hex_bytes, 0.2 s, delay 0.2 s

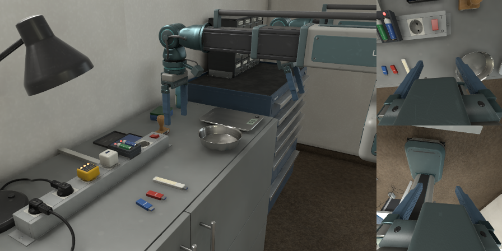R 384 344 1082, 31 94 -18, 51 -1 86, 80. L -40 360 914, 0 100 0, 52 0 85, 79. Camera 1294, 0 39 92, 100 1 0

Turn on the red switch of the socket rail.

done
